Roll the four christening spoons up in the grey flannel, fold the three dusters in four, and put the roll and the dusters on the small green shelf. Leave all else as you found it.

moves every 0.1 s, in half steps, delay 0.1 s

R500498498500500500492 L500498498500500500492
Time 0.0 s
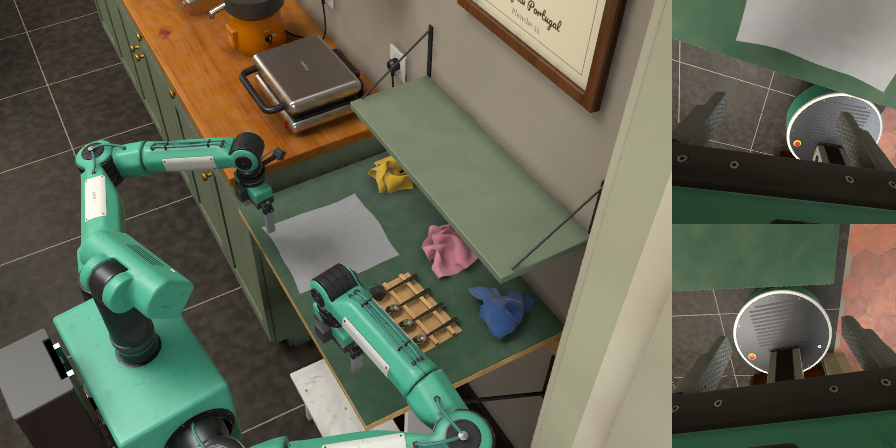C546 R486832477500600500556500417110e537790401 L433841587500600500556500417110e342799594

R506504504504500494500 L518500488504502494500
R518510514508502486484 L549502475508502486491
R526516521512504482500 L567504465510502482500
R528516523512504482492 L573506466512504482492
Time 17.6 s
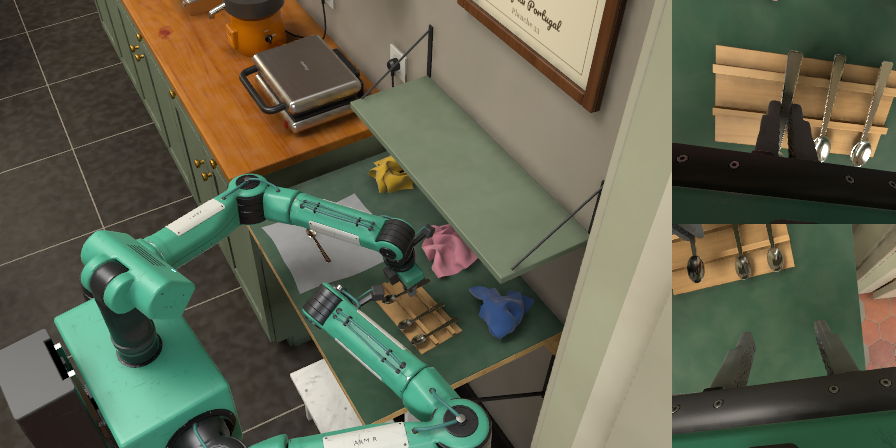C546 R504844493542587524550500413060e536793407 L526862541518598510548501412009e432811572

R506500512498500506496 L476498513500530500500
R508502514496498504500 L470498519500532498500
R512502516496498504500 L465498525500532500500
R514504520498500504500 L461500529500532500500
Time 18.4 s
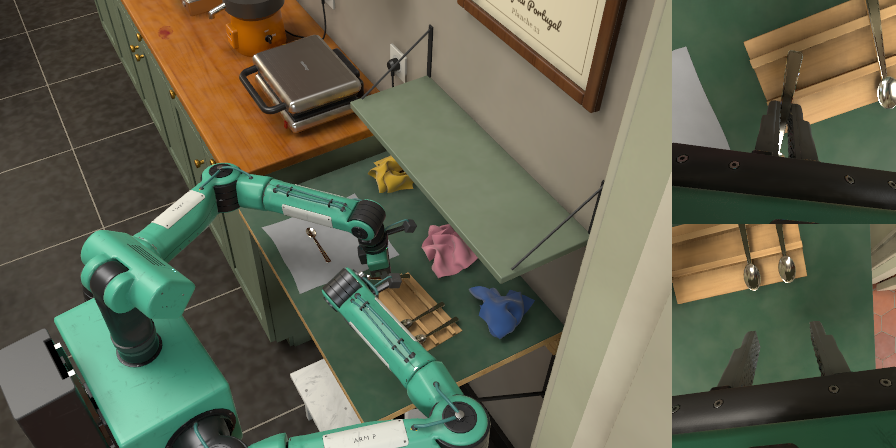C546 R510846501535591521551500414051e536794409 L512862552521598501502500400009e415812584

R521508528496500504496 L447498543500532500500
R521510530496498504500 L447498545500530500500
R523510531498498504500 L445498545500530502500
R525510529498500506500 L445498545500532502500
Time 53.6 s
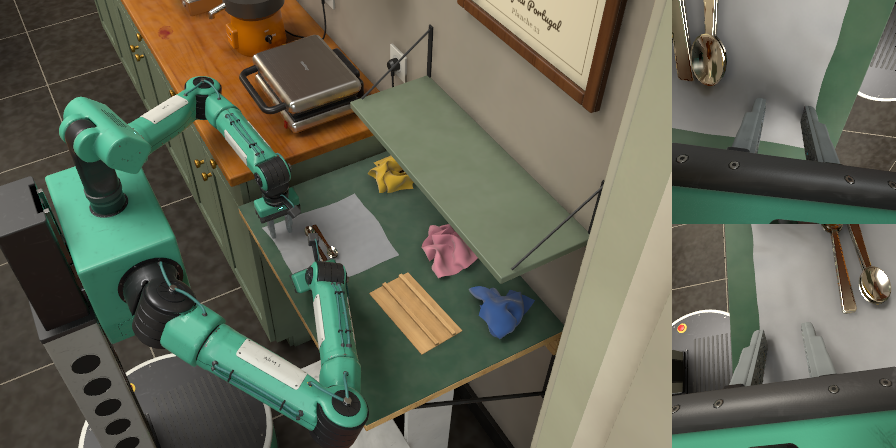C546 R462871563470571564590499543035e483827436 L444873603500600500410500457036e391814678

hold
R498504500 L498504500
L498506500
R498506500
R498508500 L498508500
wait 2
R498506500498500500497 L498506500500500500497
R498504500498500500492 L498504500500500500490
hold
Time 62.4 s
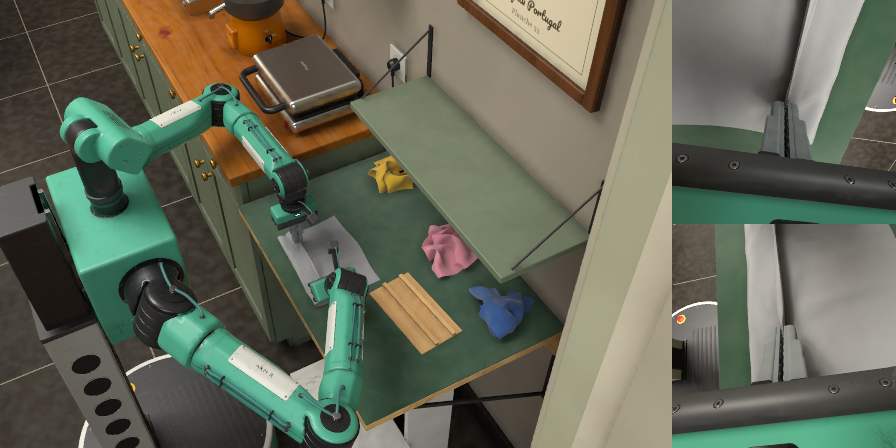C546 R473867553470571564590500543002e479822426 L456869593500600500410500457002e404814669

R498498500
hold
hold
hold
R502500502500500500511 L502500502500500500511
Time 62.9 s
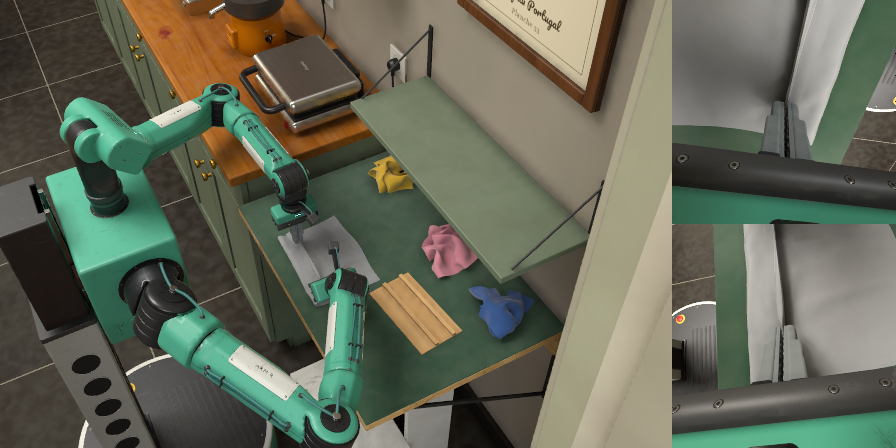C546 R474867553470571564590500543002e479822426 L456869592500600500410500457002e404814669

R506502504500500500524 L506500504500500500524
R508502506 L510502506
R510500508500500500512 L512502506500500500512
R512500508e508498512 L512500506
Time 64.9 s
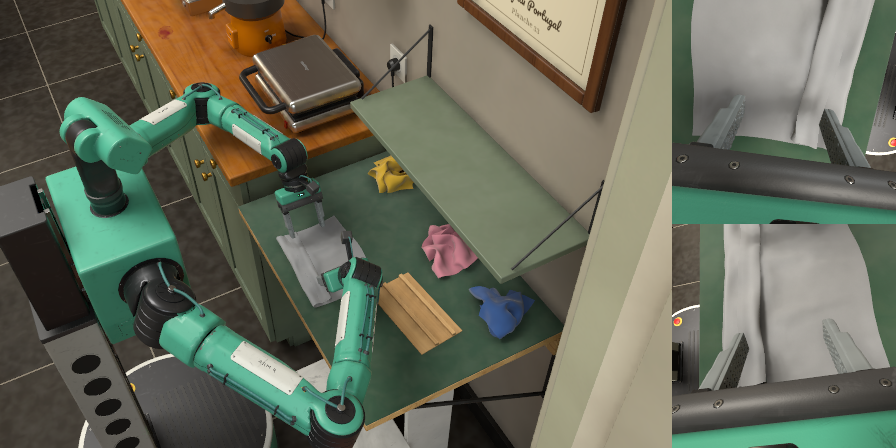C546 R481863556469570564590500543075e482821430 L462864595516593467410500457075e390819678

R478496490 L480498492472500487500
R478500490 L480498492472500487500
R476502489e496492492 L478500494470500487500
R476504489 L478500496470500485500
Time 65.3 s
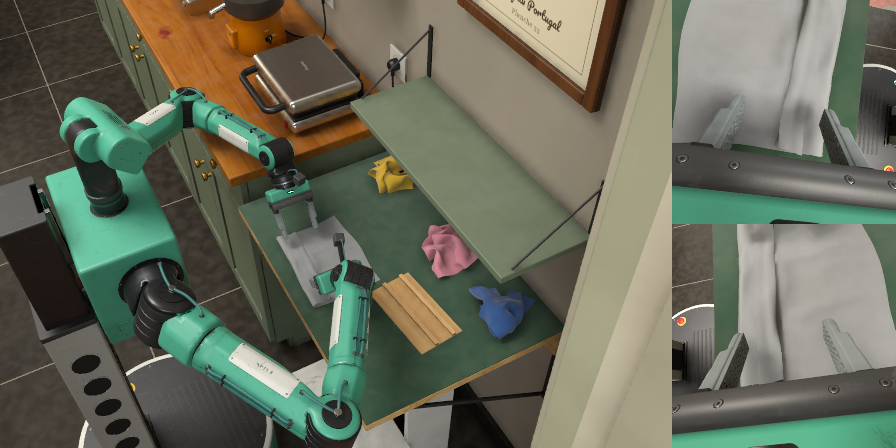C546 R476862554469570564590500543075e480820428 L458863593525582448410500457075e377825682

R478504492 L480502498474500487500
R486504494 L488502500484500492500
L496500500
hold
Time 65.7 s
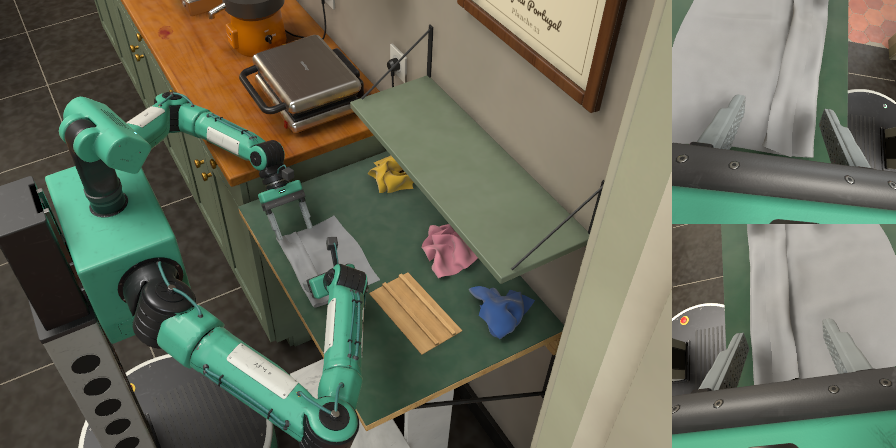C546 R473864552469570564590500543075e479819426 L455864593531571436410500457075e365830684

hold
hold
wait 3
R498500500e502496504 Le504492500
Re502492504 L498500500e502488500
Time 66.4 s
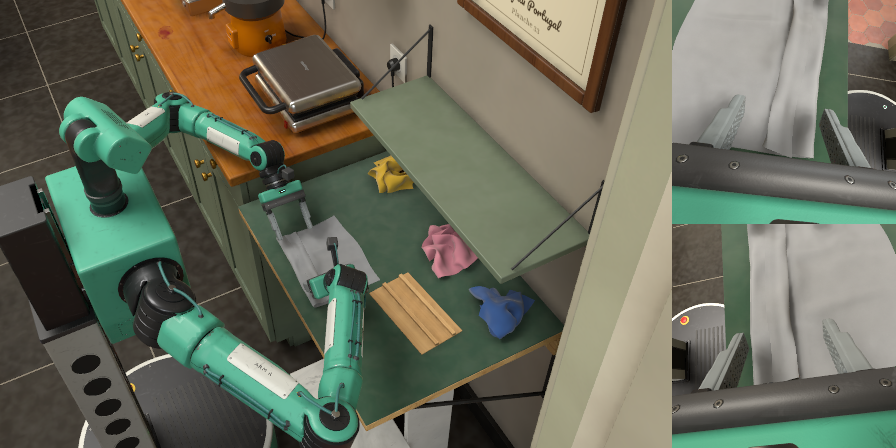C546 R473864552469570564590500543075e479819426 L455864593531571436410500457075e365831684

Re500490504 L498500500e500488498
Re500490504 Le500490496
Re500488504 Le500488496
Re500484504 Le500486494
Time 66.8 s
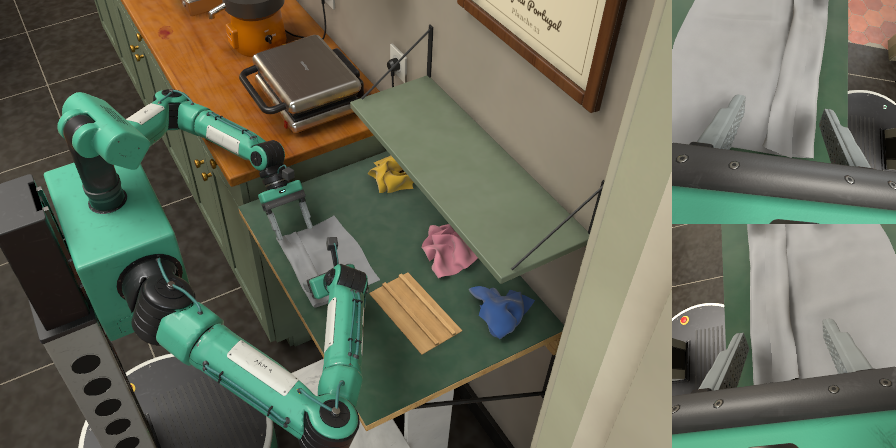C546 R473864552469570564590500543075e479817426 L455864593531571436410500457075e365828684

Re500482506 Le498484494
Re498482506 Le498482494
Re498480506 Le500480494
Re500478506 Le500478494
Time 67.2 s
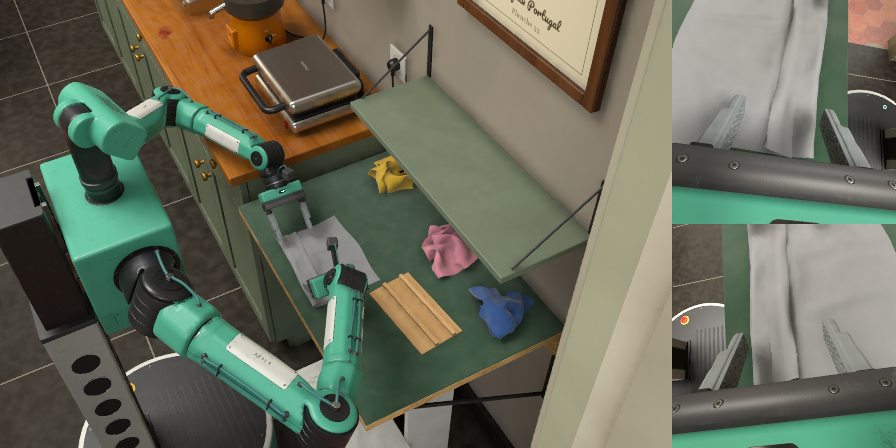C546 R473864552469570564590500543075e479813426 L455864592531571436410500457075e364824683

Re500480506 L498502500e500480492
Re498480508 Le498480492
Re498478508 Le498478492
R498500500e500476508 L498498500e500476492
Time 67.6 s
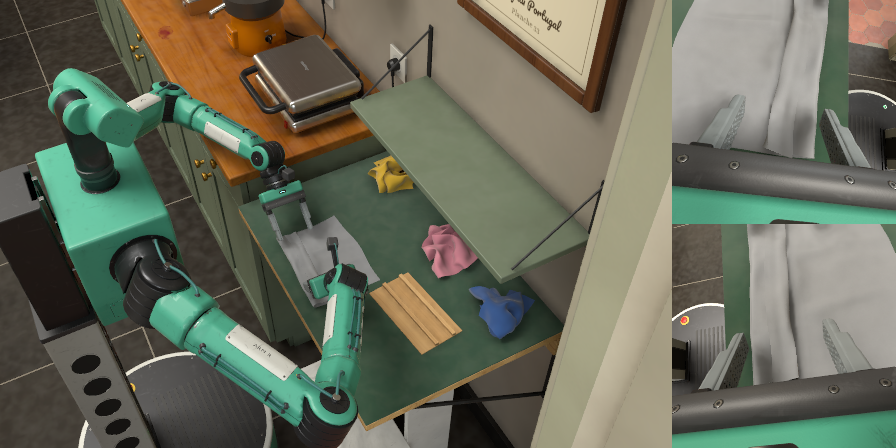C546 R473864552469570564590500543075e478808427 L455864593531571436410500457075e363819682

Re500478508 Le500478492
Re498480508 Le500480492
Re498480508 Le500478492
Re498478508 Le502478492
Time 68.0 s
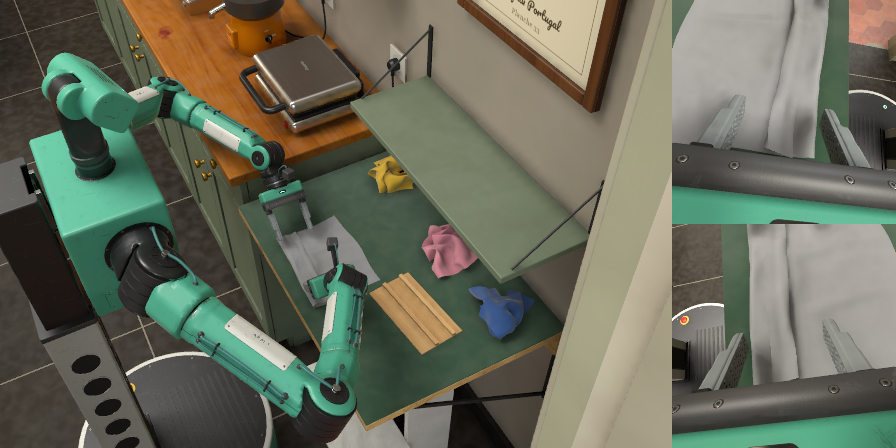C546 R473864552469570564590500543075e478803429 L455864593531571436410500457075e363814680

R498498500e498480510 Le502478492
Re498480510 Le502478490
R498498500e498478510 Le500478490
Re498478510 Le502478490
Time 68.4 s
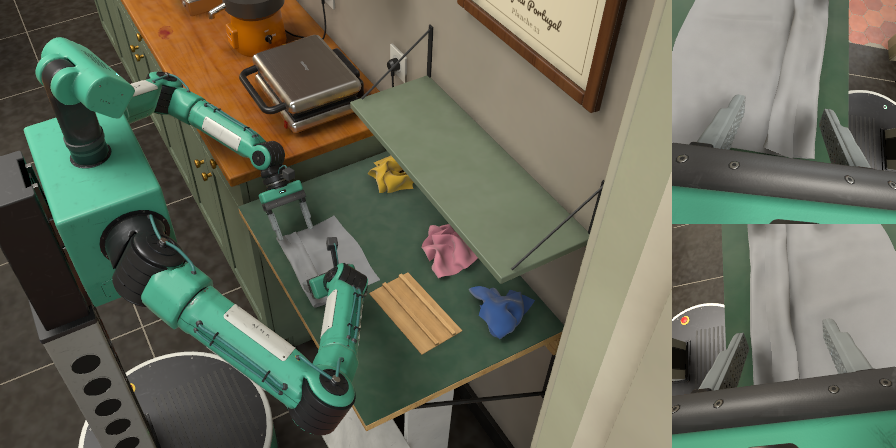C546 R473864552469570564590500543075e477798430 L455864593530571436410500457075e363809679

Re498480510 Le502478490
R498498500e498480510 L498498498e502478490
Re498478510 Le502478490
Re496480510 Le502478490
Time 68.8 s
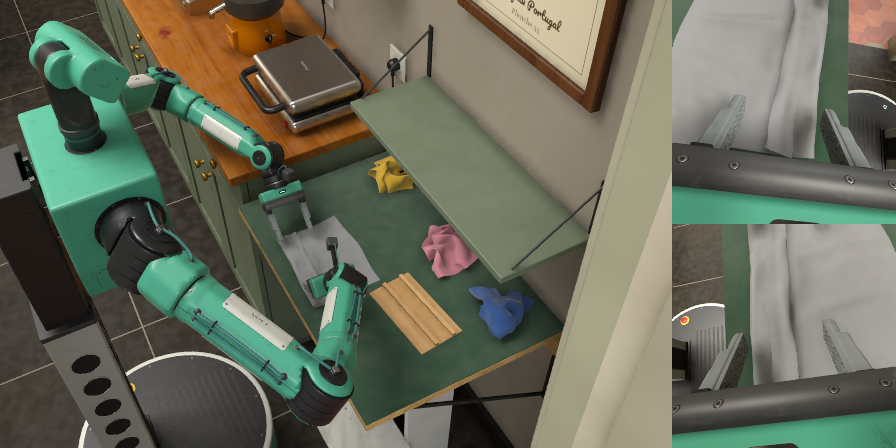C546 R473864553469570564590500543075e476793432 L455864592530571436410500457075e362804677

Re496482510 L498498500e502478490
R498496500e498486508 Le502484492
Re498490506 Le502488494
Re500492506 Le502492494
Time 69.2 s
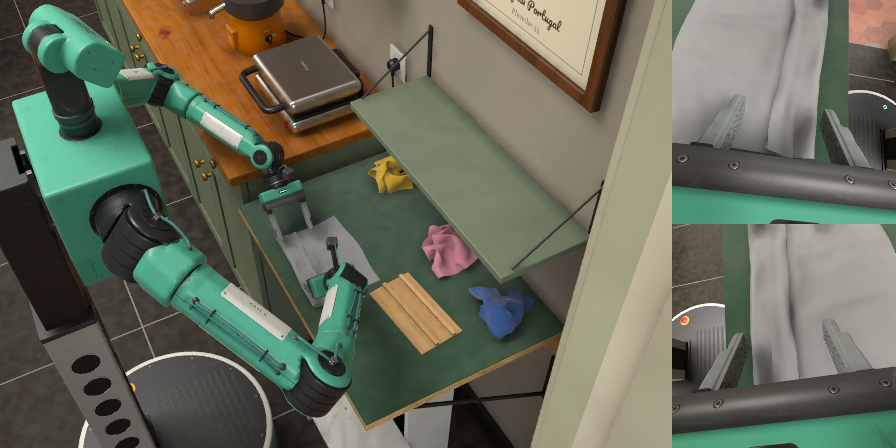C546 R473864552469570564590500543075e476789433 L455864593530571436410500457075e363799675

R498496500 L498496500
Re500496504 Le502494498
hold
hold
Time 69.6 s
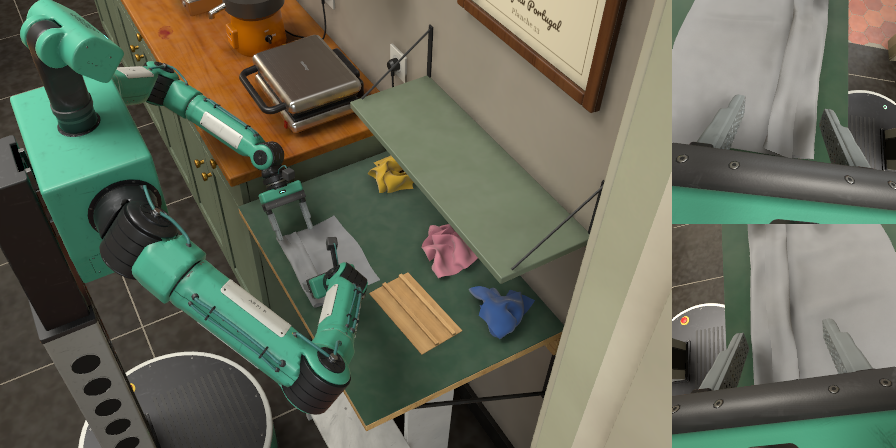C546 R473864552469571564590500543075e475788434 L455864592530571436410500457075e363798674

hold
hold
R530498517488500494491 L530498513512500506491
R559498533476500487482 L559498525522500510481
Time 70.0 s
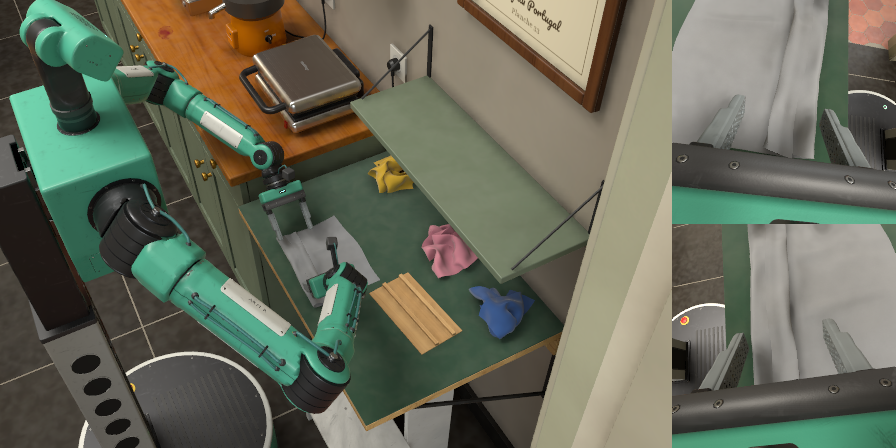C546 R474864552469571563590500543073e475788434 L455864593530572437410500457073e363797674

R569498540472500485500 L569500532528500513500
R563500535472500485490 L563502529528500513491
R555500531472500485500 L556498523528500513500
R549500527472500485491e532482575 L548498521528498513491
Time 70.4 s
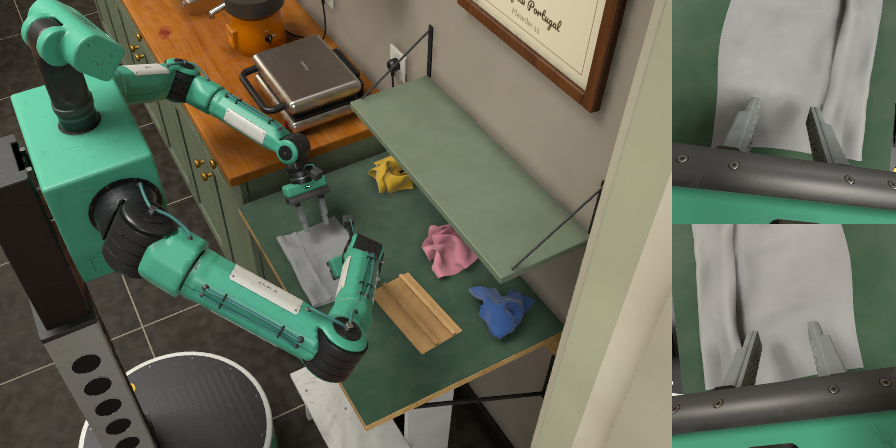C546 R488864561477585547590500543047e483785448 L471864599522585453410500457047e378794671

R542500523474500485500e528480571 L542500519528498513500
R538500521474500485491 L538502517528500513491
R530502517472500487500 L530502513528500513500
R522502512472502487493 L522502508526500511493
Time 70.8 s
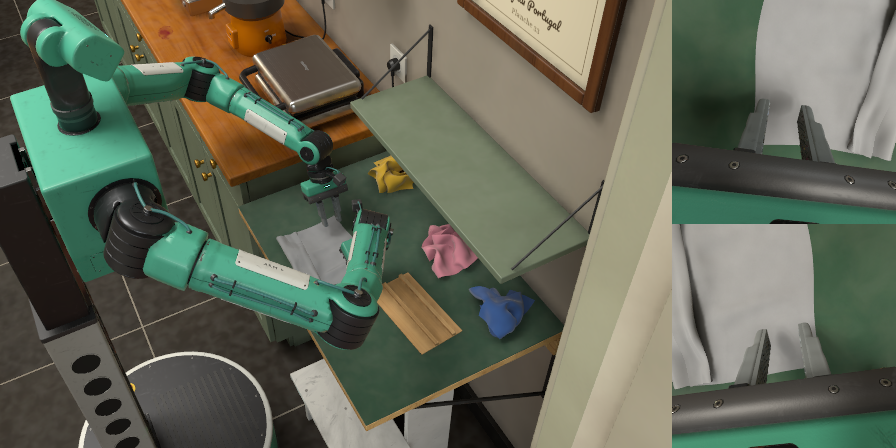C546 R498865566486595529590500543029e489781463 L480865603513595471410500457029e393790665

R512504506476502487500 L512502506524500511500
R506506504482500490500 L504506504520500508500
R500512502488498494500 L500512500512500504500e524494481
R498520500 L498520500
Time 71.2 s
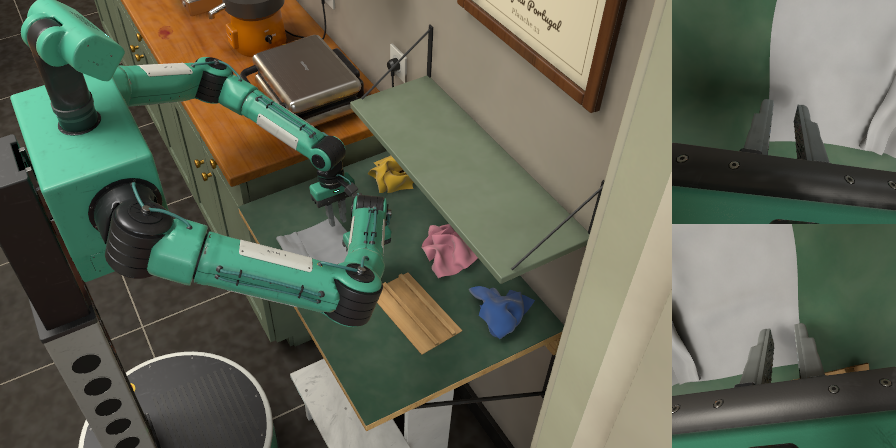C546 R501867568494599513590500543022e491779474 L483867605507599487410500456022e402787660

R498522500500500498500 L498520500
R498518500 L496520498
R498512498 L498514498
R496510498 L498510500
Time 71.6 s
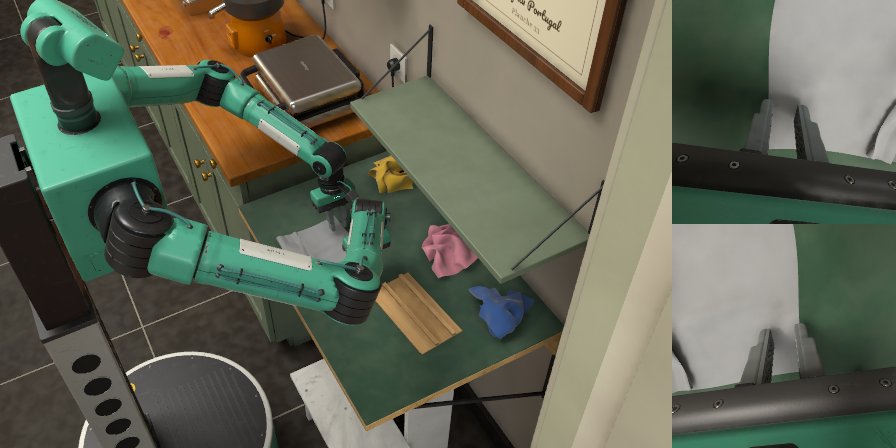C546 R501871568495599512590500543022e491781476 L482871604506599487410500456022e403788658

R496508500 L498506500
R498504500 L498504500
L498502500
R498502500
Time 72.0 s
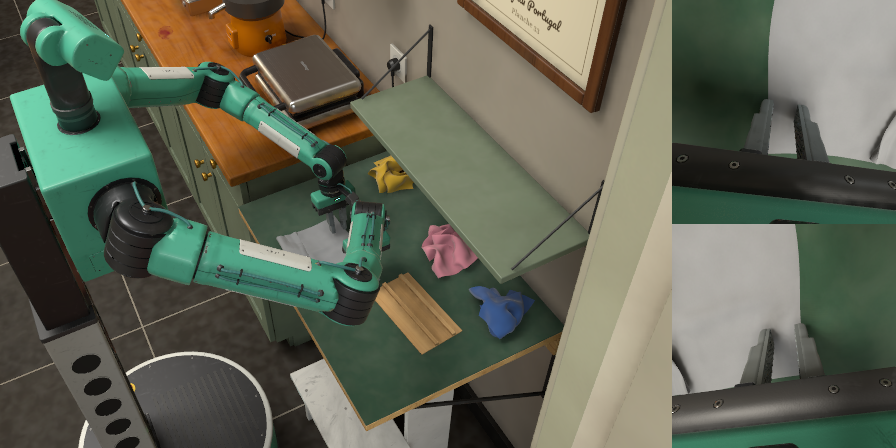C546 R500873567495599512590500543022e490782476 L483873605507599487410500456022e403789657

hold
hold
R498502498500500500495 L498500500500500500495
R496502498500500500490 L496500500500500500490
hold
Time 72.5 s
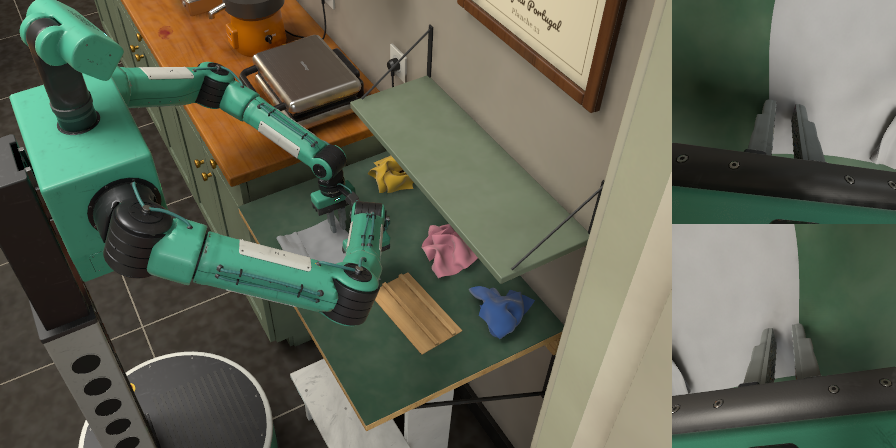C546 R500873567495599512590499543012e490782476 L483873605507599488410501456012e403789657

L496500498
R496502498500500500497 L496500498500500500497
hold
R494502498 L496500500
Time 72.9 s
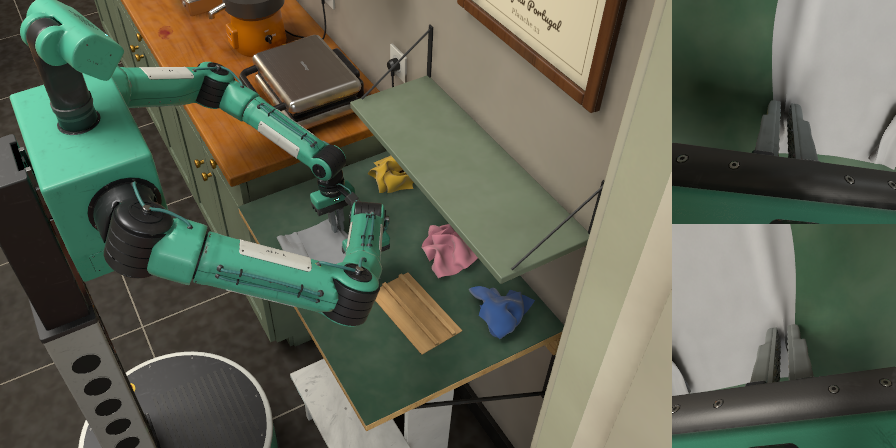C546 R500873567495599512590499543009e490782476 L482873604507599488410501456009e403789657

R494502498500500502497 L496500500500500502497
hold
R498502498500500500505 L498500500500500500505
hold
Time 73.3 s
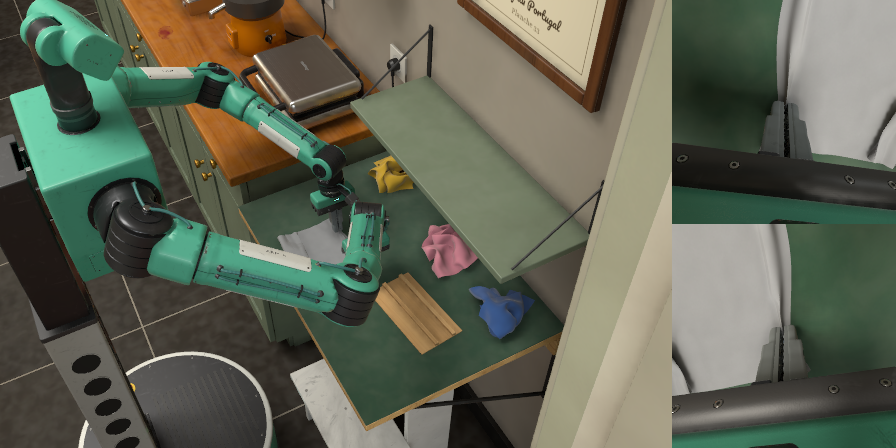C546 R500873567494599513590500543002e490782476 L482873604506599488410500456002e403789657

R496502498500500500495 L496500500500500500495
hold
L498500500
hold
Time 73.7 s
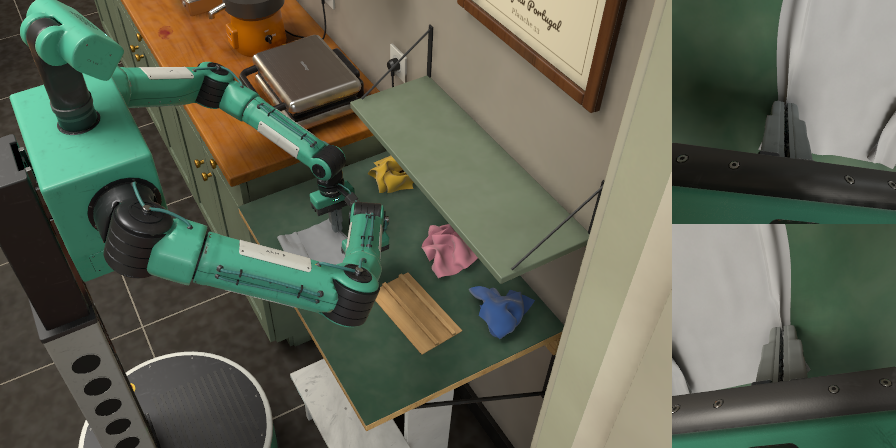C546 R500873567495599513590499543002e490782476 L482873604506599487410500457002e403789657

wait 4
R492488496500500498500 L492486498502500496500
R486474492502500496500 L488472494502500494500
R484466490504500494500 L484464492502500494500
R480466490504500492500 L478466490504500494500
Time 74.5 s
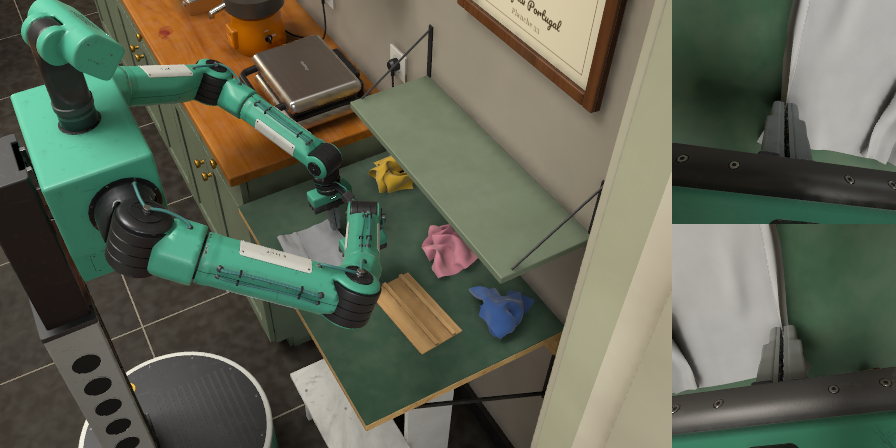C546 R498869566497599514590497543002e491781474 L480869603509599488410503457002e402788659

R474466487504500490500e506480480 L474466489504500492500
R468466485504500490500 L470466487506500488500
R464466481506500488500 L464466483506500488500
R458468479506500488500 L460468481506500488500e486486518
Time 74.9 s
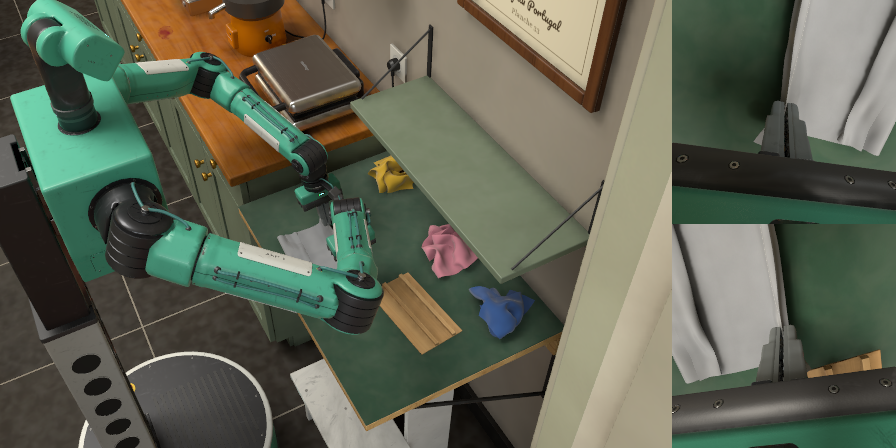C546 R492862564504598517590489543002e492777468 L475862601516598493411512457002e398785664

R456474477506500488500 L458474479506500488500
R456482477506500488500 L456484477506500488500
R452492477506500486500 L452494479506500486500
R451498475506500484500 L452498479508500486500
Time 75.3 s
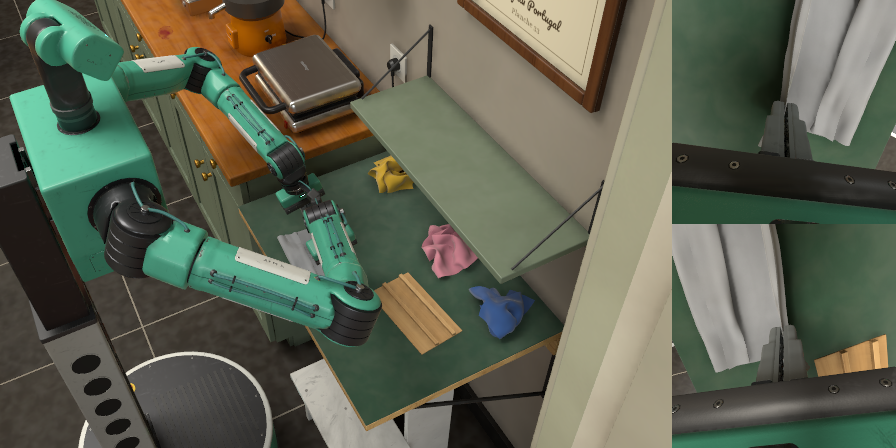C546 R483857559513597522588478542002e491776461 L466857596526597497412522457002e395784667

R451500475508500484500 L450500477508500484500
R449502473508500484500 L449502475508500484500
R449504475508502482500 L448506477508500484500
R451506475508502482500 L452506477508500484500
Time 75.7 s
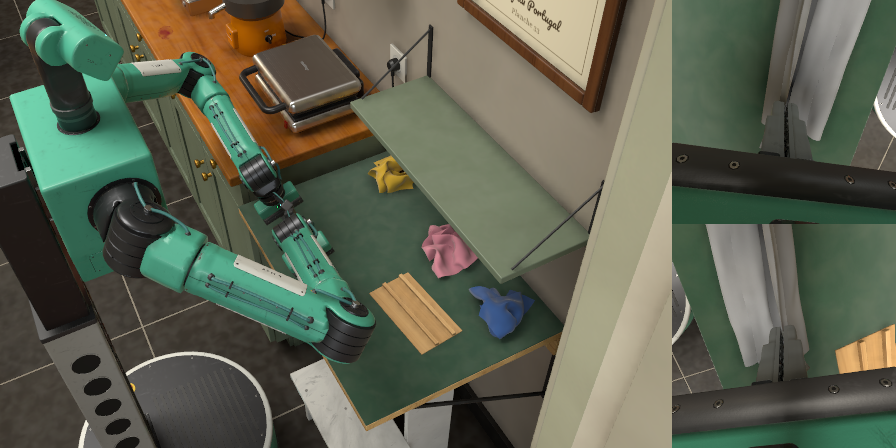C546 R472858553525593528584465541002e487781455 L455858591537593503416535459002e390788668

R451514475508500484500e482530488 L450514477508500484500
R453522475508500484500 L452522477508500484500e486532488
R456528477508500484500 L456528479510500482500
R462528481506500484500 L464528483508500484500
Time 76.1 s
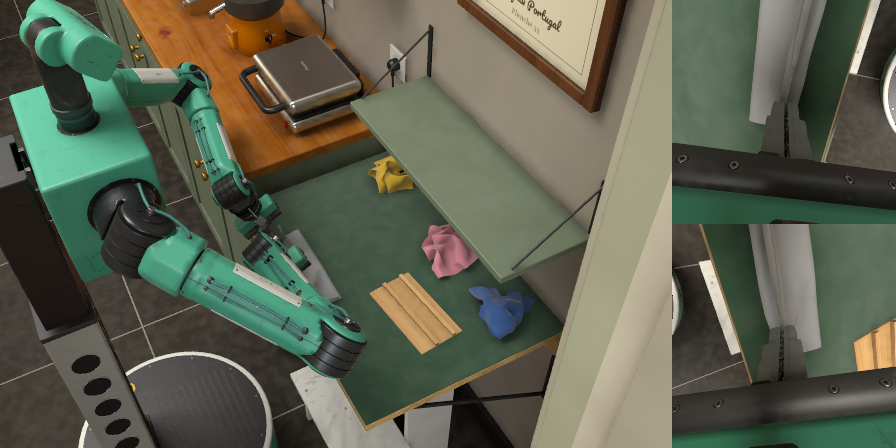C546 R462862548536587534580452537002e483788451 L445862586548587508421548462002e386795666

R468524485504500488500 L470524487506500490500
R478518490502500492500 L478518492504500494500
R482516492502500496500 L482516494502500496500
R486514492502500496500 L486514494502500496500
